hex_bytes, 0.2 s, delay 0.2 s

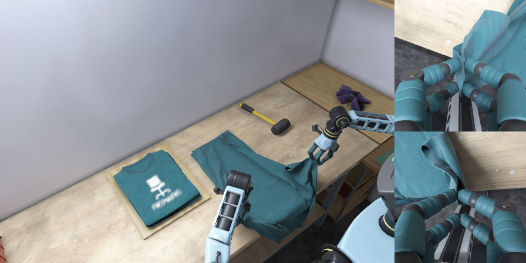R 459 1004 812, -21 97 -14, 89 25 39, 0, tips 18 -9 129, 19 5 128, -19 5 128, -19 -5 128. L 93 1004 555, 0 100 0, 56 0 83, 0, tips 19 10 128, 19 -5 127, -19 -8 128, -19 8 128. Base. Camera 2049, -3 71 71, 100 5 0

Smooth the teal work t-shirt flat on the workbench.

800800800800800800FFF80080080080080080080080080080080080083A7768508017FE77EFFF800800800800800800800800800800800800800800800
